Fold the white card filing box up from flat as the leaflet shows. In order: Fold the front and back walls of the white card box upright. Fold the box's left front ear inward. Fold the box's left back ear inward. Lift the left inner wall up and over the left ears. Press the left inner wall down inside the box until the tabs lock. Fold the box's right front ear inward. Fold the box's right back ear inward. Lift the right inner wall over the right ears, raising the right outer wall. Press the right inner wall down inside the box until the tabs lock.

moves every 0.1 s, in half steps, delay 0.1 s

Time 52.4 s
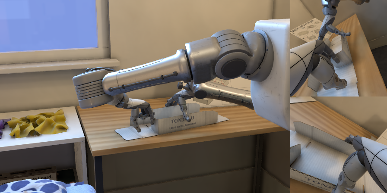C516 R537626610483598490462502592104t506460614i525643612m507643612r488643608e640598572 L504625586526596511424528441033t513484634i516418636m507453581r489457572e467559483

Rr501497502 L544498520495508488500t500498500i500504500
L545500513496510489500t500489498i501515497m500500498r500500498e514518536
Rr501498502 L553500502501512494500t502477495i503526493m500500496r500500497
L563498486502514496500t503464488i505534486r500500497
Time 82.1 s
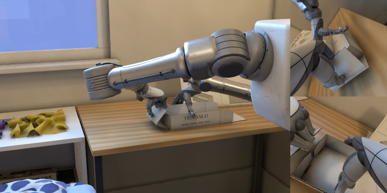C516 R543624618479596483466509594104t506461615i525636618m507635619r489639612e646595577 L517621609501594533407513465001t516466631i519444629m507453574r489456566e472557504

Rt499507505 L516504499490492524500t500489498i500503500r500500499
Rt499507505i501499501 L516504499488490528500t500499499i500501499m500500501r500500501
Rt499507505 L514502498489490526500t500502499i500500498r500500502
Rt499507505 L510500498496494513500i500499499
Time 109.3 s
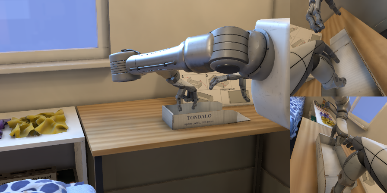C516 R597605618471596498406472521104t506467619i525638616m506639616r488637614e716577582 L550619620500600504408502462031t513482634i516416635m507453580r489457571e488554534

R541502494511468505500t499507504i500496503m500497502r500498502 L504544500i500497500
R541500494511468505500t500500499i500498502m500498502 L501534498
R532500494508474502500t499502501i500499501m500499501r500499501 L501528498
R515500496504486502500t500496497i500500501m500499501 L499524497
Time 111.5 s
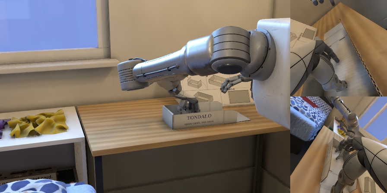C516 R608606617467594498406467489104t507469620i525633621m506632621r489634617e724569581 L552631621501600501408501461039t512489634i516415635m507453578r489457569e493562536

Rt501516510i493481511m500428463r500418469 Lt501482498m500500497r500500497
Rt502513507m501455458r502440451 Lt501483499m500500497r500500497
Rt501508504 Lt501483499i501504500m500500497r500499497
Rr501496485 Lt501483499m500500497r500499497
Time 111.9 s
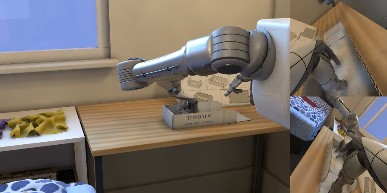C516 R608606617467594498406467489077t508488632i516613634m506549586r488545583e724569581 L551632621500600500408500460032t513486633i517424634m507453573r489456565e493561536

Rm500499497r501500493 Lt501484499m500500497r500499497
Rt500502501i500499501 Lt501486499i501501500m500500497
R506508496501500498500i500498501r500500497 Lt500490500i500498501m500499497r500499498
R516518490t501504501i500499500 Lt500493500i500495501r500498499
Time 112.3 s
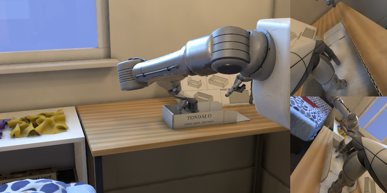C516 R608606617467594498406467489073t509490633i516611635m506547581r490544572e724569581 L551632621500600500408500460032t513486634i517424634m507453570r489455562e493561536

R518526487502500496500i500497501 Lt500495500i499493501m500499500r500499500
R516530486504498493500t500505501i500493502 Lt500496500i499492501m500500502r500500502
R514534489506498492500t500517502i500480503m500500497r500500498 Lt500497500i500491501m500501504r500501503
R513536491506498492500t500501500i500498500m501500500r500499500 Lt500498500i500490501m500501504r500501504
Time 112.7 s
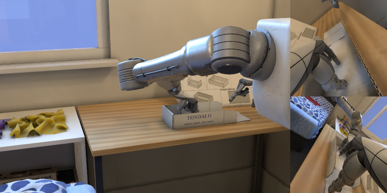C516 R612611614470595500405470488066t509495634i516607636m506547580r489543571e727570579 L551632621500600500408500460032t513486633i517424634m507452569r489454561e493561536

R511536492505498494500t500499498i500503498m500500501r500500501 Lm500501504r500501504
R508536493505498494500i500505498r500500501 Lt500499501i499490502m500500504r500501503
R505538494504500491500t500501499i500499499 Lr500501503
R504538496504500491500t501505500i500496500 Li499489502m500500503
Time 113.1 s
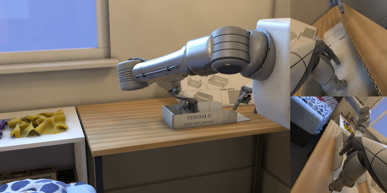C516 R615619612475597504404476485059t510499634i516602636m507547580r489543571e728572577 L551632621500600500408500460032t513486633i517424634m507453574r489456566e493561536

R504530506t501506500i500495500 Lr500500502
R500520518t500510501i500491501m500500499r500500499
R495512529501500503500t500501500i500499500m501500500r500501500 Lm500500501
R490504538500500504500t501502500i500499500r500500501
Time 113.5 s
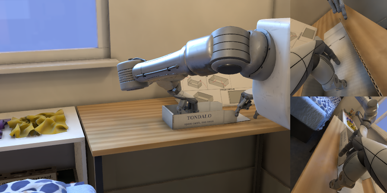C516 R616626614478597506403479485047t512508634i516594636m506547580r489543571e726574577 L551632621500600500408500460032t513486633i517424634m507453577r489456569e493561536

R484498541498500504500t501503500i500498500r500500501 Lr500500501
R476498539496500503500i500497500m499500500 Lm500500501
R468498538495500502500t501504500i500497499
R465498534493500501500i499497500
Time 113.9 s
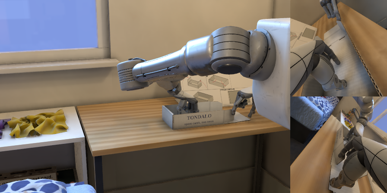C516 R612626622475597504404476485043t512510634i517592636m507547580r489543572e719575581 L551632621500600500408500460032t513486633i517424634m507453578r489456570e493561536

R459498529490500502500t500503500i499496500
R454500520486500502500t500503500i499495500
R452500512484500501500i500496500e446500527
R450498506484500501500t501503500i500495500
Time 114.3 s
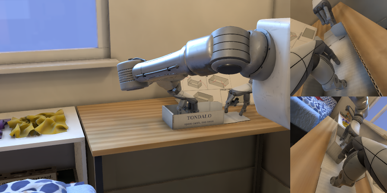C516 R604625627474597496404474486037t512513634i516586636m506547580r489543572e711576585 L551632621500600500408500460032t513486633i517424634m507453579r489456570e493561536

R451500500486500502500t501506500i500495500
R453502492486496502500t500502500i500495499r500500499
R455502487488492505500t501515498i502483497m501500498r500500497
R459502480490490506500t502523496i503476494m501500496r500500497
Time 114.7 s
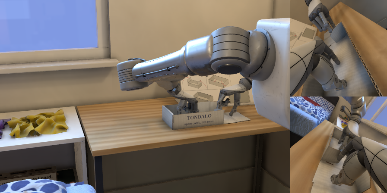C516 R593625626473595485405471488029t513518634i517579635m506547580r489543572e700577589 L551632621500600500408500460032t513486633i517424634m507453579r489456570e493561536

R462502463496488504500t503532491i504470489r500500497
R468500448500486504500t499495502i497513503m500500502r500500502
R479480456501490503500i495527507
R492454480i495529506
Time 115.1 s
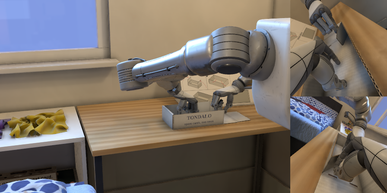C516 R585625619471593479408467481000t517540630i519556630m507547577r489543569e694580590 L551632621500600500408501460032t513486633i517424634m507453579r489456570e493561536

R505434516498504499500i497516502e511462519
R514426547496510498500i499506501 Le504510500
R522440573495520497500i501494500
R527464589496530496500i502490499
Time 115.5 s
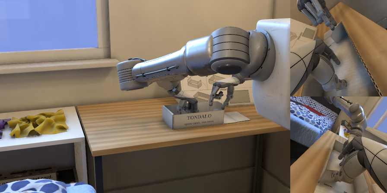C516 R586612621471593479407467483025t514525634i514587637m507547580r489544571e697573593 L551632621500600500408501460032t513486633i517423634m507453579r489456570e492561537

R532490598494536495500
R532508601494538495500
R531532596496538496500
R526550587496536494500i500499500
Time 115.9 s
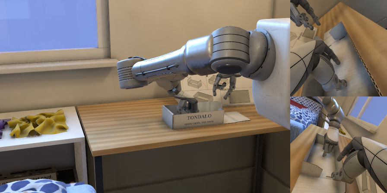C516 R592608641469593481405470508021t514525634i516577636m507547580r489544571e697568595 L551632621500600501408501460032t513486633i517423634m507453579r489456570e492560537

R519564565496530494500
R514570540497522496500e485520495
R516558508501512498500e505520489
R521538479e528518485
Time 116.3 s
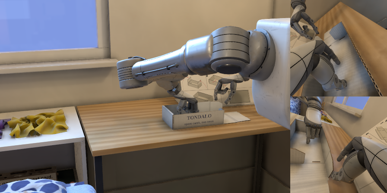C516 R597620655469594485408474529020t514525634i516577636m507547580r489544571e694571594 L551632621500600500408501460032t513486633i517423634m507453579r489456570e492560537

R519518453506492501500e541516480
R511506436510482503500e544514479
R499502439517476506500e531514482
R484502447523474507500e517518484
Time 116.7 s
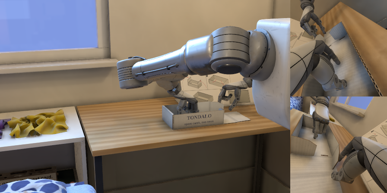C516 R600625647469594488407472524021t514525634i516577636m507547580r489544571e703575590 L551632621500600500408501460032t513486633i517423634m507453579r489456570e492560537

R467502454528478507500e504520487
R453504461530484508500
R437506473530492508500i500499500
R428506489528498507500
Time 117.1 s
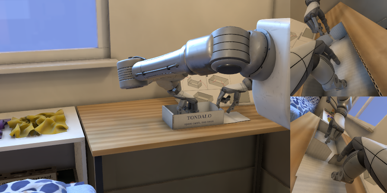C516 R594625637465594502407465503020t514525634i516576636m507547580r489544571e705579587 L551632621500600500408501460032t513486633i517423634m507453579r489456570e492560537

R427504513520500505500
R433500531510500503500
R455476531504500502500i500501500
R483452516
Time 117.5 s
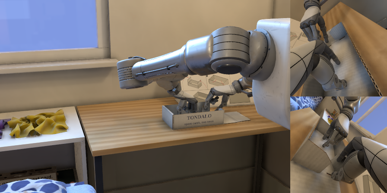C516 R579626639461591515408461496019t514525634i516574636m507547580r489544571e695582588 L551632621500600501408501460032t513486633i517423634m507453579r489456570e492560537

R513436506495508497500i500502500
R530434502487518494500
R545444500480524490500
R553460497479526489500
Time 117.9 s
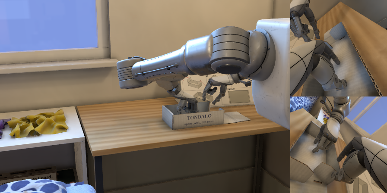C516 R580613641464592514407463503020t514525634i517576636m507547580r489544571e696577591 L551632621500600500408501460032t513486633i517423634m507453579r489456570e492560537

R557472497477528488500
R560482496477528488500t500499500
R563488495477528488500i500501500
R564494496477528488500
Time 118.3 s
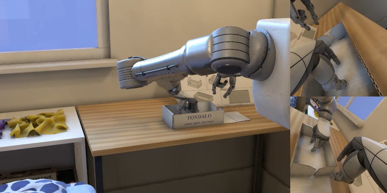C516 R593606640474596505408473528021t514525634i517576636m507547580r489544571e705573590 L551632621500600501408501460032t513486633i517423634m507453579r489456570e492560537

R563500498477526488500t500498500i500502500
R563504498477526488500t500499500i500501500
R564510496477528488500t500498500i500502500
R564516496477528488500t500499500i499500500
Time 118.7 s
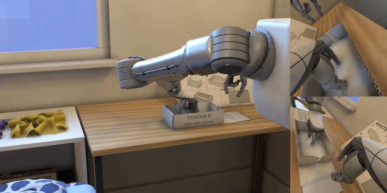C516 R607606639481598492414487550023t514524634i517578636m507547580r489544571e714570587 L551632621500600500408501460032t513486633i517423634m507453579r489456570e492560537

R561522499477528488500t500498500i500502500
R556530499477526488500t500499500i500501500
R552540499477526488500t500498500i500502500
R545546500478528487500
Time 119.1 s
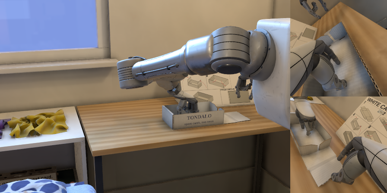C516 R621610637486597479426504568025t514522634i516580636m507547580r489544571e721569584 L551632621500600501408501460032t513486633i517423634m507453579r489456570e492560537

R531554500479526488500
R520558501483520489500
R509540500489512495500
hold
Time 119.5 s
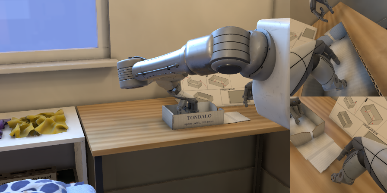C516 R629623636489593465442522579027t514521634i516581636m507547580r489544571e721572582 L551632621500600500408501460032t513486633i517423634m507453579r489456570e492560537

hold
hold
R495518502
R493532501
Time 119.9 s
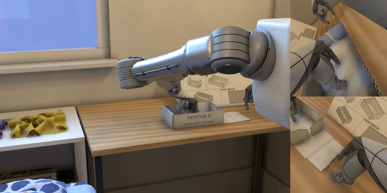C516 R629623636488593465443522579027t514521634i516581636m507547580r489544571e721572582 L551632621500600501408501460032t513486633i517423634m507453579r489456570e492560537

R494534499e494510499
R496526500
R497518501
R498512499
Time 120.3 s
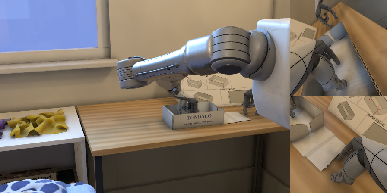C516 R628630636489593465443523579027t514521634i516581636m507547580r489544571e720574581 L551632621500600501408501460032t513486633i517423634m507453579r489456570e492560537

R494506499
R487504498
R486502497
R487502496
